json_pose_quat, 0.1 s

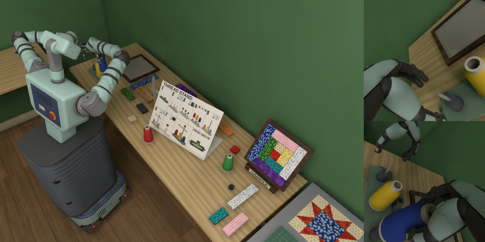R 490 193 197, 1 -1 -100, 82 58 0, 39, tips 13 13 105, 21 64 105, 5 64 105. L 511 360 152, 0 0 -100, -100 0 0, 58, tips 12 -4 105, 20 -74 105, 6 -75 105. Base. Camera -459 -1197 1287, 55 42 -72, 61 -80 1
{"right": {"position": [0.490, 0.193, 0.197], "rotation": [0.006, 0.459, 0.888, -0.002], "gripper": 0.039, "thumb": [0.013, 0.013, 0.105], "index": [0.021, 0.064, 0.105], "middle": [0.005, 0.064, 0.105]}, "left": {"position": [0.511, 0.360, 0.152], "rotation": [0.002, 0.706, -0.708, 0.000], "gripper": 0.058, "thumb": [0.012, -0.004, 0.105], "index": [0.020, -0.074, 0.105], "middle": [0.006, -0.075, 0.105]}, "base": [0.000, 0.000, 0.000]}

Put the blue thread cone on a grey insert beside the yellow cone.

{"right": {"position": [0.491, 0.193, 0.196], "gripper": 0.024, "thumb": [0.015, 0.030, 0.101], "index": [0.020, 0.055, 0.104], "middle": [0.004, 0.056, 0.103]}, "left": {"position": [0.512, 0.359, 0.153], "middle": [0.006, -0.074, 0.106]}}
